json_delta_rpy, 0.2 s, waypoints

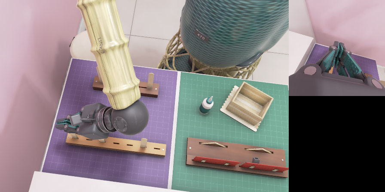R 749 -72 154, 46 -64 -62, -81 -58 0, 1. Camera 793 230 899, -32 -25 -91, -67 74 3

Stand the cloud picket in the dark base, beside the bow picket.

{"arm": {"position": {"x": -6.9, "y": 1.5, "z": 24.4}, "grip": 0.00}}
